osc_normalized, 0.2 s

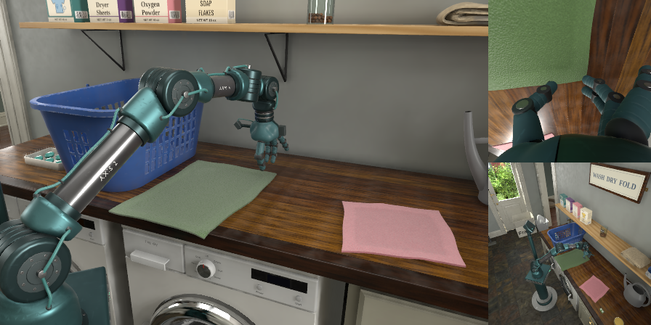R 681 355 975, 9 5 -99, 73 68 10, 42, tips 0 -31 144, 35 102 129, 12 29 146, -12 29 146, -35 102 129. Camera 184 -734 1418, 34 87 -35, 93 -36 0

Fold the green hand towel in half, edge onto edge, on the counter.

[0.015, 0.006, -0.029, -0.008, 0.019, 0.012, 0.33, 0.000, 0.000, 0.000, 0.000, 0.000, 0.000, 0.000, 0.000, 0.000, 0.000, 0.000, 0.000, 0.000, 0.000, 0.000]
